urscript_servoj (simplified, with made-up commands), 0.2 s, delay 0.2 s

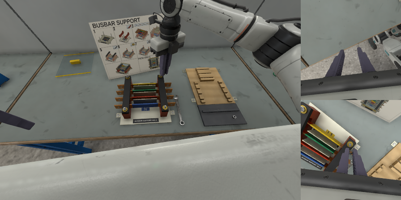R joints 85 27 -78 84 85 -100 -148, 512 -128 109, -1 -1 -100, 41 -91 0, 12. L joints 132 91 -119 128 -83 101 15, 310 390 141, 0 1 -100, -39 -92 0, 41. Torso joints 322. Base. Camera 138 -9 469, 52 -7 -85, -14 -99 0
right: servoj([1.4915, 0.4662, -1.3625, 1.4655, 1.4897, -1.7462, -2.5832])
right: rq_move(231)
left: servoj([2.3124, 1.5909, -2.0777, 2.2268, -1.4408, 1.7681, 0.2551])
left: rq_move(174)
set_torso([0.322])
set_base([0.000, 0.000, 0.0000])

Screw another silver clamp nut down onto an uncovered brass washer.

right: servoj([1.4823, 0.4248, -1.3711, 1.4107, 1.4618, -1.7181, -2.6044])
right: rq_move(254)
left: servoj([2.3123, 1.5921, -2.0779, 2.2257, -1.4401, 1.7677, 0.2535])
set_base([0.000, 0.000, 0.0003])
